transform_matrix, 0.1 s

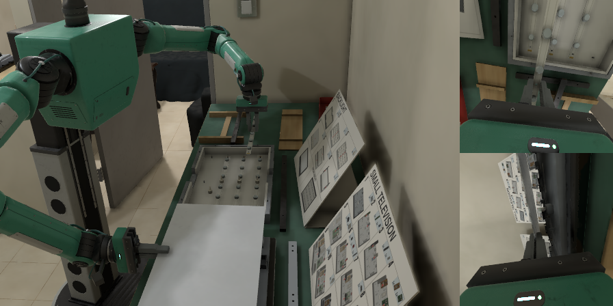R 495 -398 73, 97 25 -1, -1 0 -100, 2. L 496 317 97, 1 0 -100, -98 -22 -1, 15. Base. Camera 1009 -1196 814, -33 83 -46, 94 35 -5
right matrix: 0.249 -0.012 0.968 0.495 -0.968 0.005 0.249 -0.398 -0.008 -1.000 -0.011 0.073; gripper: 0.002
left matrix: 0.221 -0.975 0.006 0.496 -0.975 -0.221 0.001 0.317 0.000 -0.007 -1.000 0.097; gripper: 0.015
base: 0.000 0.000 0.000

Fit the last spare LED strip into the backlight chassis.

right matrix: 0.249 -0.004 0.968 0.494 -0.968 0.007 0.249 -0.397 -0.008 -1.000 -0.002 0.074; gripper: 0.000
left matrix: 0.230 -0.973 0.004 0.476 -0.973 -0.230 -0.006 0.258 0.007 -0.003 -1.000 0.097; gripper: 0.000
